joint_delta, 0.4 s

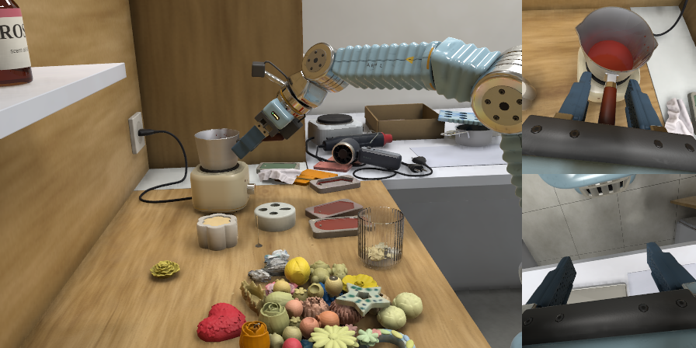R joints -69 19 -20 63 -7 115 47, 313 11 223, 0 0 -100, 0 100 0, 94. L joints 10 -10 -33 87 -47 46 -142, 294 728 128, 23 70 -67, 95 -31 0, 46. Torso joints 255. Camera -688 675 384, 95 3 -30, 1 -100 -5

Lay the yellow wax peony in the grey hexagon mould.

L494462555486472575506500
